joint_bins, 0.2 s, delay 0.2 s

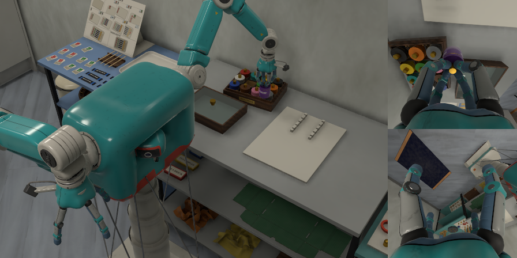R joints 8 146 3 85 -34 103 92, 309 -459 1306, 0 0 -100, 0 100 0, 126, tips 0 -73 123, 72 0 123, 0 72 123, -72 0 123. L joints 22 138 -78 109 -42 42 -81, 142 664 965, 0 0 -100, 75 -67 0, 10, tips 0 13 122, 12 0 123, 0 -11 123, -12 0 122. Torso joints 453. Base. Camera 916 -809 2109, -48 59 -65, 80 60 -3

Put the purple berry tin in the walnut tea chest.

128 128 128 128 128 128 128 255 128 128 128 128 128 128 128 128 128 128 128 128 143 124 98 105 143 134 93 0 128 128 128 128 129 128 128 128 128 128 129 128 128 128 128 128
